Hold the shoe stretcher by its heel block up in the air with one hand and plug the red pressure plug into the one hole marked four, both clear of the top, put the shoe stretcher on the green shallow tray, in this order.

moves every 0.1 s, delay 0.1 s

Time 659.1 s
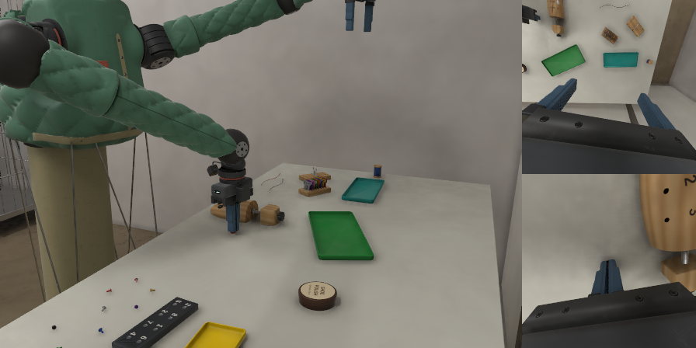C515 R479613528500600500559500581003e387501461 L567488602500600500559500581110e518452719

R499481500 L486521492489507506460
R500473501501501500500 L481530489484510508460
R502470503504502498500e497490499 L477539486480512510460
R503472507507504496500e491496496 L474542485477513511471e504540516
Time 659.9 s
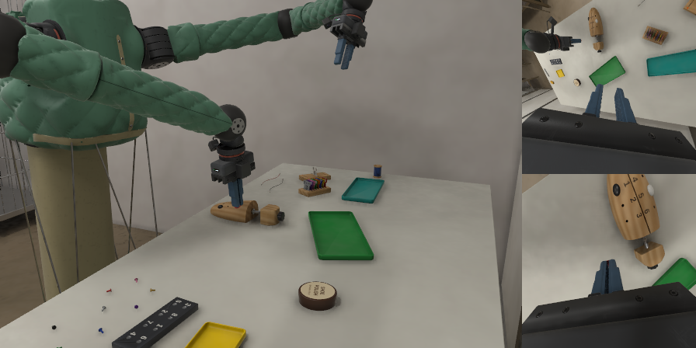C515 R482596533510598517565481574003e378498457 L553514593472587458572547550022e520477733

R514486520524511488500 L474542485473510508500e500540509
R514485520524510489500 L474540486473510507500
R514485519525509489500 L475540487473509506500
R513484518525508490500 L477538487473507505500
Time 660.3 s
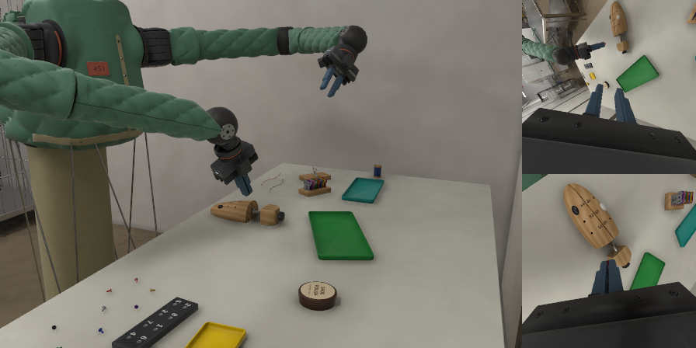C515 R489590541530585544569449552003e368509454 L542532587455563436571568517022e518493739

R512485516524508491500 L478536488474505505500e500540497
R511485515523507492500 L479533489475504504500e501538492
R509487513520506493500 L482528490479503503500e501536491
R506490510515504495500 L486522492484502502500e501533490
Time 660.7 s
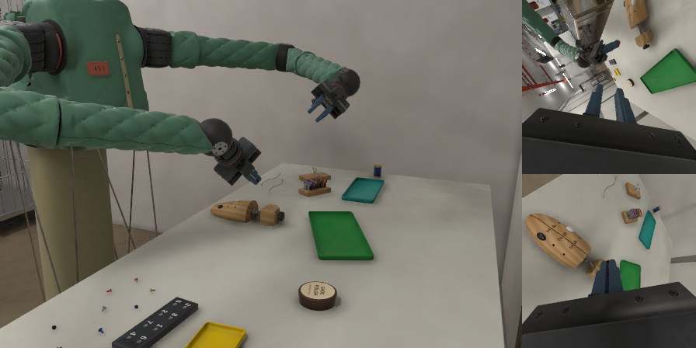C515 R494584548545561565565428523003e360524454 L534547582446533423567573484022e517509741

R505492508512503496500 L489514494488501501500e499534491
R504492507511502497500 L490512495490501501500e497539491
R504493507511502497500 L489514496490502502500e495544491
R505491508513502497500e499532510 L488513493490501502500e494547488
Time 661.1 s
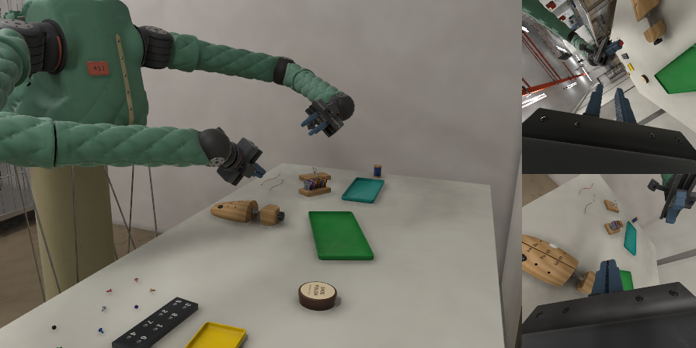C515 R497580552552545573562422505003e357536456 L529556579443516419565570469022e516523740

R507487511518502496500e499544516 L484513486489501501500e493550484
R509484513522503495500e497559524 L480512480490501501500e493549479
R510484513524503494500e496568530 L477508475493501501500e494545476
R508485512522503494500 L479502475e495537477
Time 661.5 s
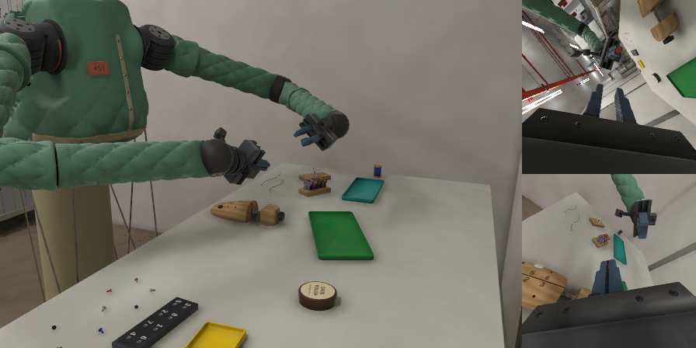C515 R500576555555528579559420488003e355551461 L524561575442504419563566458022e512541736

R505488509517502495500 L484499480e497528480
R503492505510501497500 L491498489e498517486
L494498495
hold
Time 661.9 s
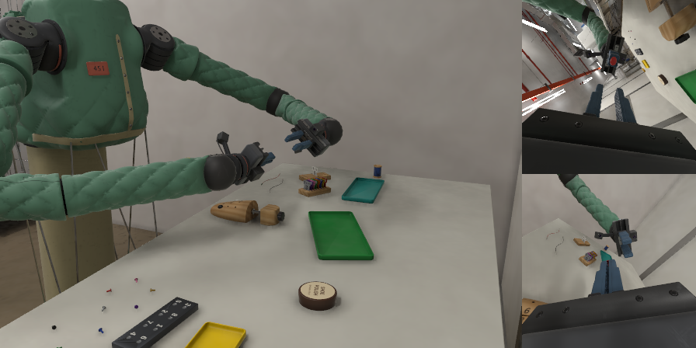C515 R504571560559501581552423463003e353571471 L517563565441500419562564455022e510552730

hold
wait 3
L498498500
R499498501 L498497500
hold
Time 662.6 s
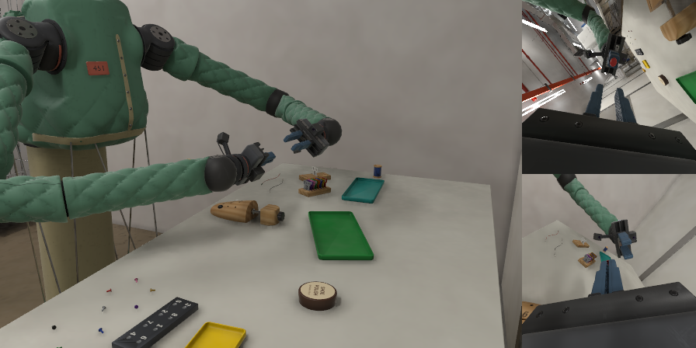C515 R504571560559500581552423463003e353571471 L516563565441500419562565455022e510553730

hold
L498499500
L495501500
L490505499e495515495
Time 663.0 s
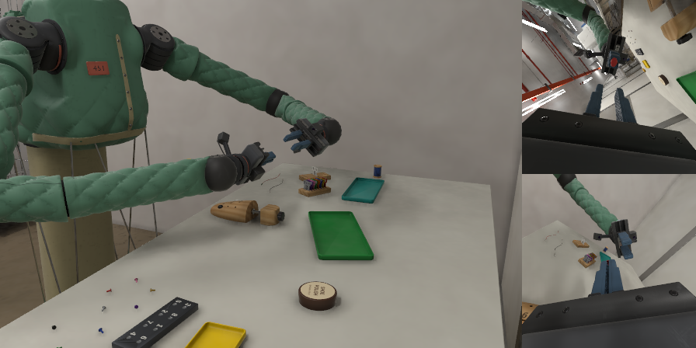C515 R504571560559500581552423463003e353571471 L516563565441500419562565455022e510553730

L484512498499500499500e489528494
L479517497498500498500e484536493
L480515495e484534491
L482510494499500499500e486529489
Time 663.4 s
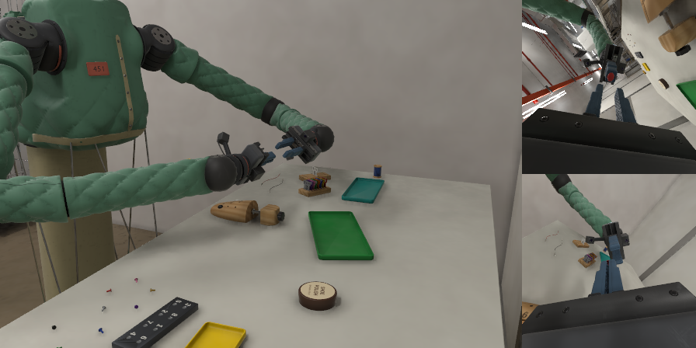C515 R504571560559500581552423463003e353571471 L509568564441500419563563454022e506561730

L487505494e490523489
L493502495e494516490
L497499497
hold
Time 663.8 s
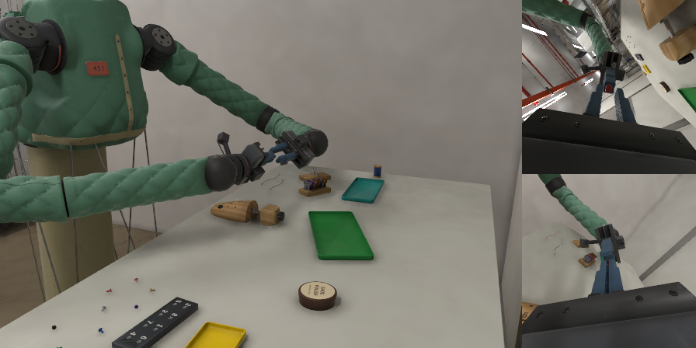C515 R504571560559500581552423463003e353571471 L506571562441500419563562454022e501570728

hold
hold
Le498507494
L498499498
L496499497e495513491
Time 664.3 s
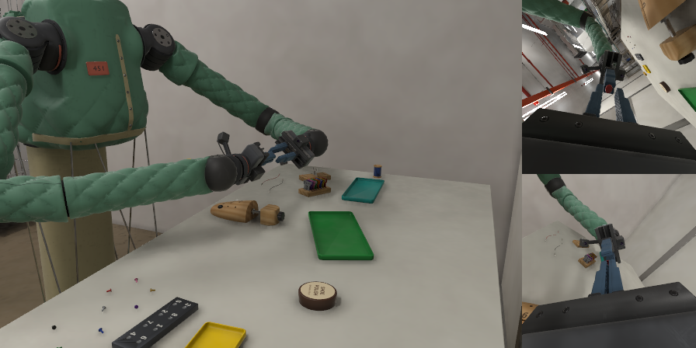C515 R504571560559500581552423463003e353571471 L505571562441500419563562454022e501571727

L496498496500499500500e495513491
L496499497e497509492
hold
L498498499
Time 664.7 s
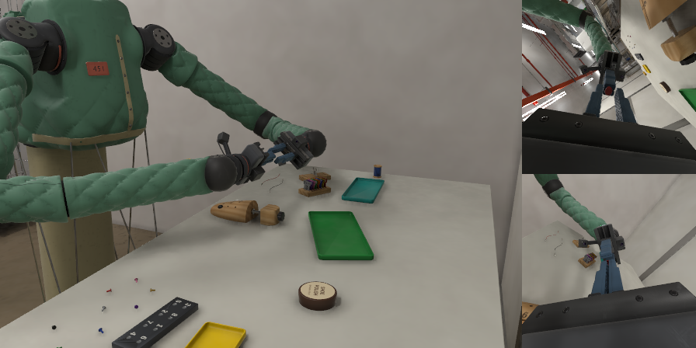C515 R504571560559500581552423463003e353571471 L504571560442500419563562454022e499575726

L499498499500500500486
hold
hold
L498499500
hold
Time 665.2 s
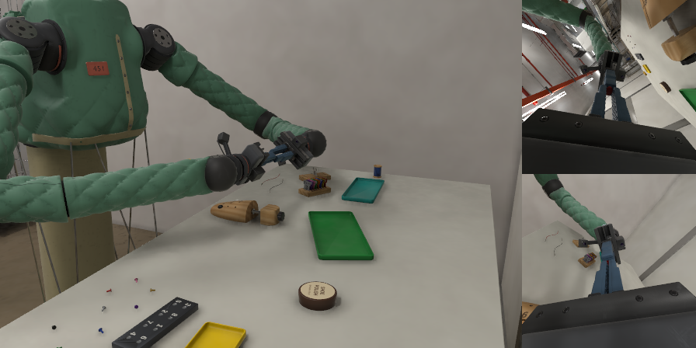C515 R504571560559500581552423463003e353571471 L504571560442500419563562454012e499575726

hold
L499499500500500500494
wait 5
R499498500501500500510
hold
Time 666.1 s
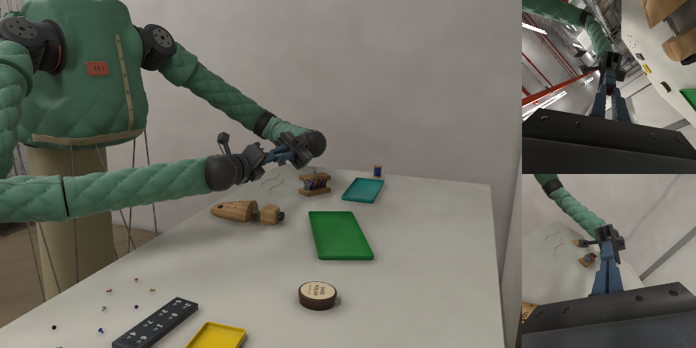C515 R504571560559501581552423463003e353571471 L504571560442499419563562454011e499575726

hold
hold
hold
hold
hold
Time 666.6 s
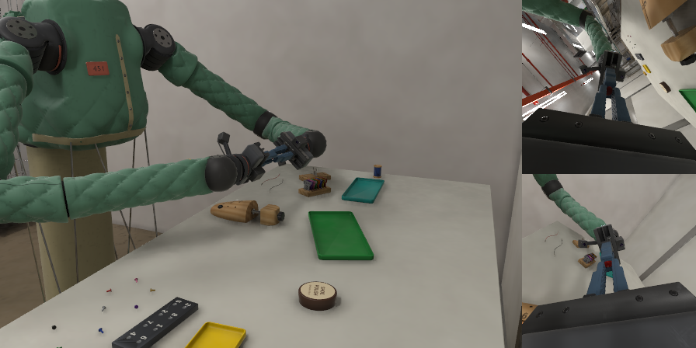C515 R504571560559500581552424462013e353572471 L504571560442499419563562454011e499575726

hold
R498498499 L499498500
R496498497 L500498502
R493499492499500500512 L504498507
R489499486 L508498514500500499500
R487500484495500500538 L512495521501499497500
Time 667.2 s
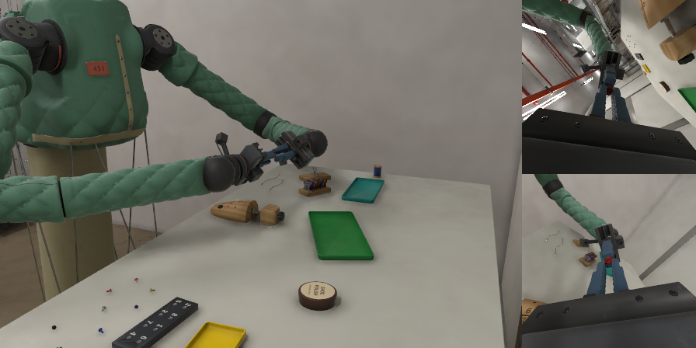C515 R503571558559501581552423463013e352571471 L506571562442499419563562454011e499574727

R488502485490499501500 L514490527503498493500e504480521
R494504489484498502532e507465481 L513483531505496487500e509465528
R499507494477497503500e517460482 L512475533507495480500e511452535
R502508498473496504513e523464488 L510470533508494477500e511444535
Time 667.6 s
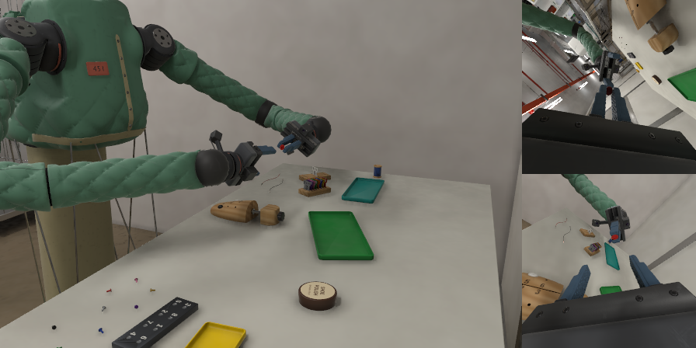C515 R500573552557516580554419477076e349562464 L512566574446512416573555460011e500565738

R503508498471495505500e528463490 L509466534510493475500e508439536
R503508497472495505500 L508466534510493474500e504441533
R503507496472494505500 L509464535511494473500
R502507496472492506500 L510465535513496474500
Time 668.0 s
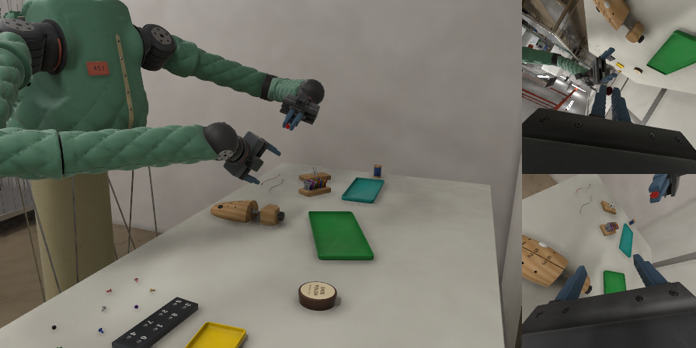C515 R501577551550551571560421515084e358544459 L517553588464540416592528474011e502539755

R502508497472491507500 L510466535514498475500
R503507496473490508500 L510465535514499475500
R502506496474489509500 L510464536515499476500
R501505496475489509500 L510464537516499476500
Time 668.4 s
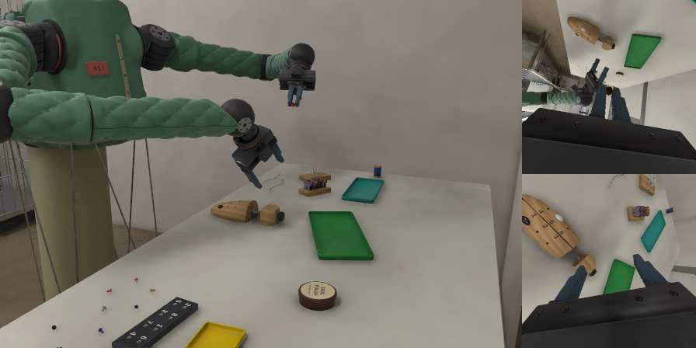C515 R503581550535579550562440551084e373526458 L521539604487565425598497480011e500519766

R501505496475488510500 L509464537517500477500
R500505496476487511500e546468519 L508464536518501478500
R501504496477486512500e549469524 L510462537520502479500
R501507495479488511500 L509464536520502480500
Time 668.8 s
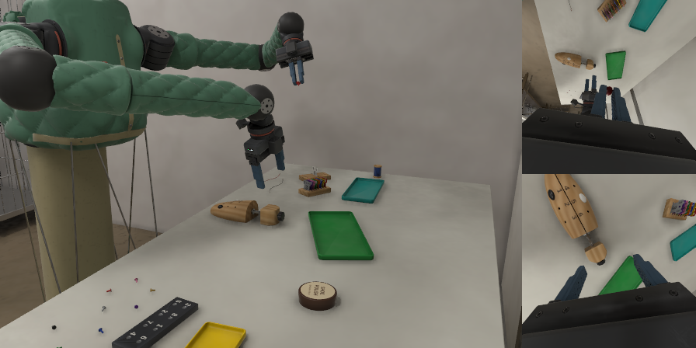C515 R504584548515596523557473578084e390512464 L526524620512582444592470476011e497508771

R501511496483490509500 L508466533518502482500
R499519498488493507500 L505472526515502485500
R499525499493496504500 L503480517511501490500
R498525500497498502500 L501489509506501495500
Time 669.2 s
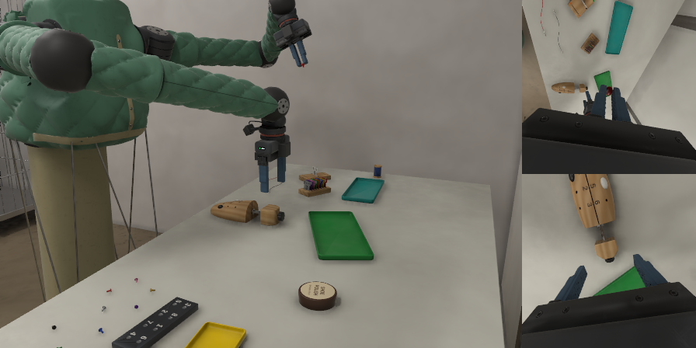C515 R505590547501600503547497588084e404504471 L530511633532588464582456465011e497504771

R498519499 L499495503503501498500
R499509500
hold
hold
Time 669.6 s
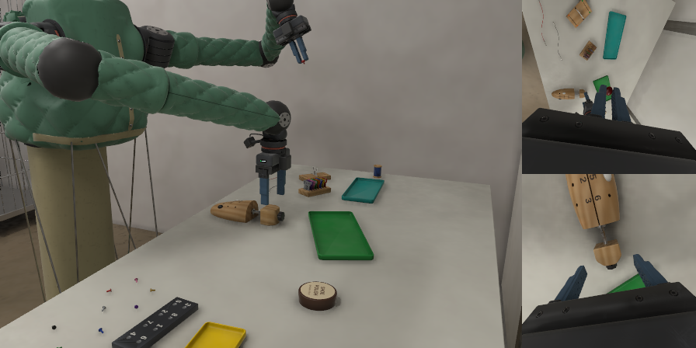C515 R505598546500600501547499588084e406508473 L531510634534588467581455462011e498504770

hold
R499499500
hold
hold
L498498499
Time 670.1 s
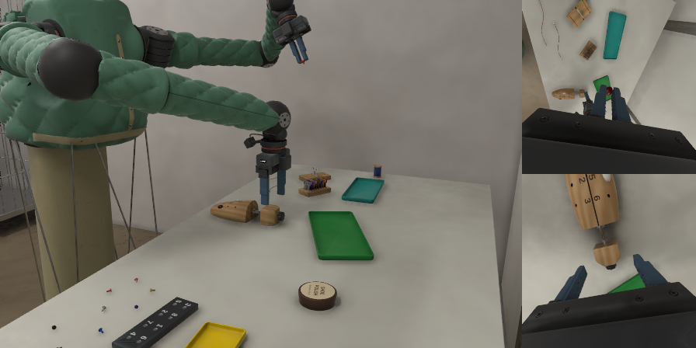C515 R505598546500600501547499588084e406508473 L530510634534588467581455462011e498504770

R498499500 L498498499
hold
hold
hold
R499502499499500500494
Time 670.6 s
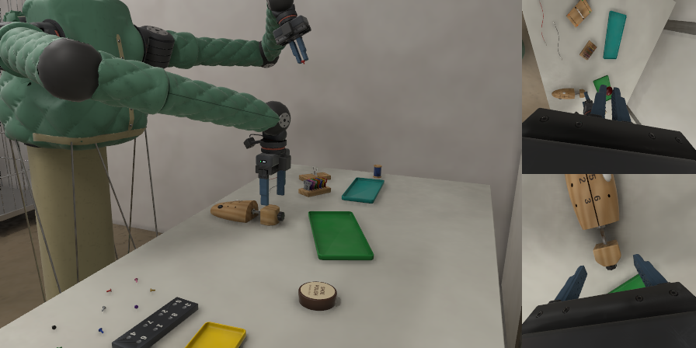C515 R505598546500600501547499588084e406508473 L530510634534588467581455462011e498504770

R499507499
R499515499500500500494
R499521499500500499494
R498523499499500499500
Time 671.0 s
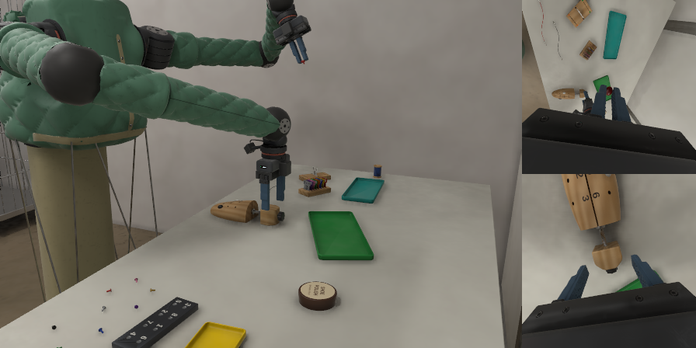C515 R505603546500600501547500588072e406510474 L530510634534588467581455462011e498504770

R498523499 L498498499
R499519499
R499513499
R499507500
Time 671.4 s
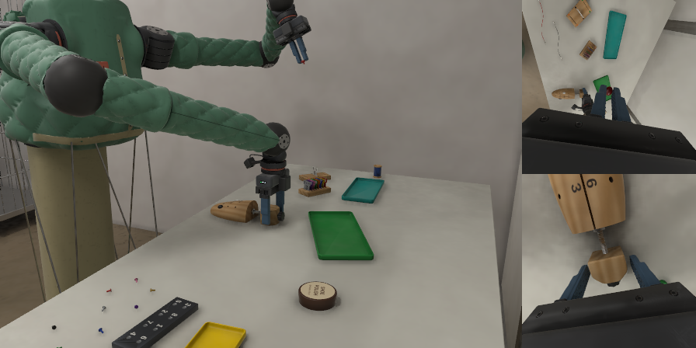C515 R505612546500600500547500588072e407516475 L530510634534588467581455462011e498504770

R498504500
hold
hold
R499498500500499500494
hold
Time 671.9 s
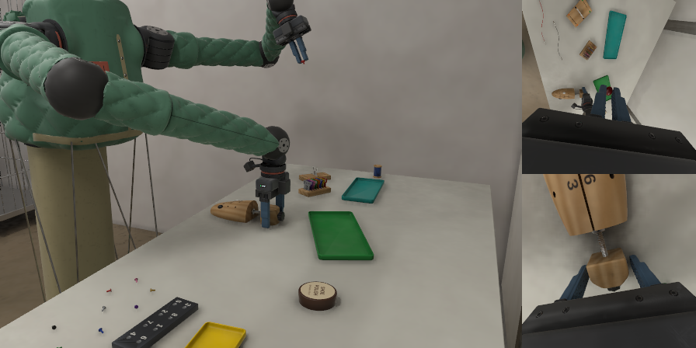C515 R505614546500600500547500588072e407517476 L530510634534588467581455462011e498504770

R499499500500500500500
R499499500500500500494
hold
R498498500500500500494
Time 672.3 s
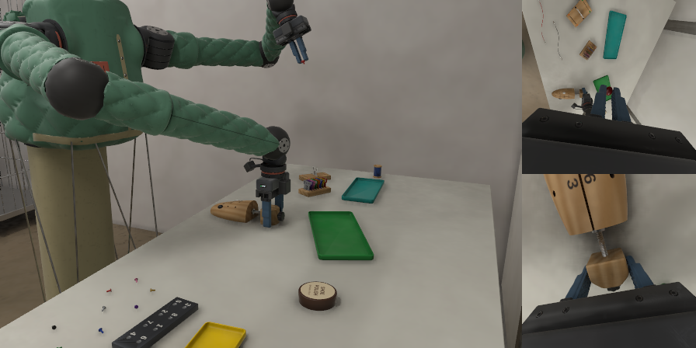C515 R505614546500600500546500589060e407517476 L530510634534588467581455462011e498504770

hold
R499498500500500500494
hold
hold
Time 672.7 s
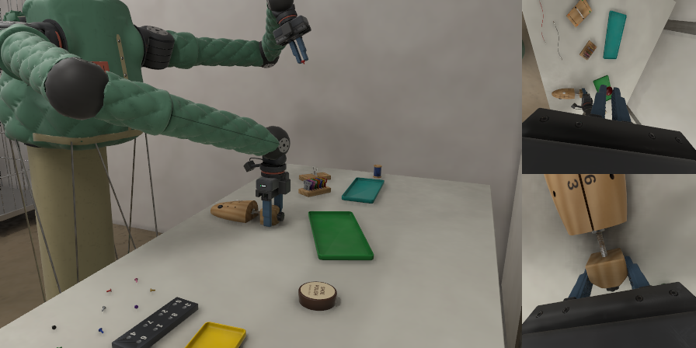C515 R505614546500600500546500589053e407517476 L530510634534588467581455462011e498504770

hold
R499499500500500500494
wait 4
R498494500500501501500
R497487500501501503500e505495503
R495476502505500508500e507492504
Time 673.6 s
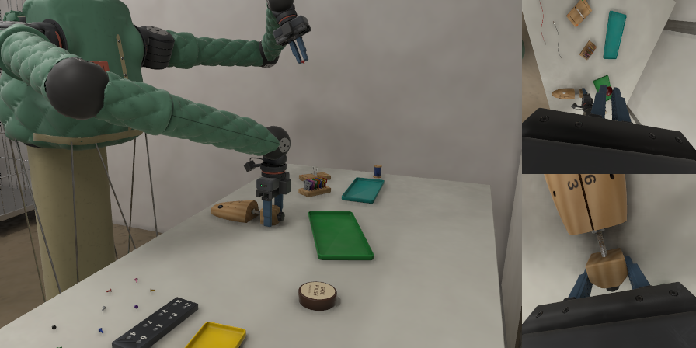C515 R505614546500600500546500589053e407517476 L530510634534588467581455462011e498504770

R493467503508500513500
R490460504510500519500 L498498500
R487457506512500523500
R484457509512500523500
